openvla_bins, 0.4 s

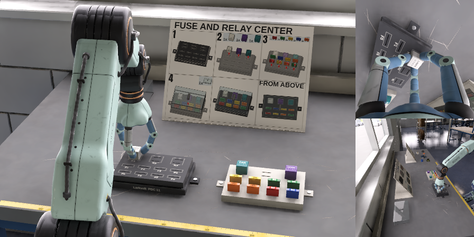R -110 82 1521, 2 88 48, 23 -47 85, 24, tips 0 -18 145, 19 9 145, -19 10 145. Base. Camera 844, -3 -88 -47

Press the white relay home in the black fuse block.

128 123 125 128 128 128 59 128 115 132 144 136 135 112 136 135 128 128 128
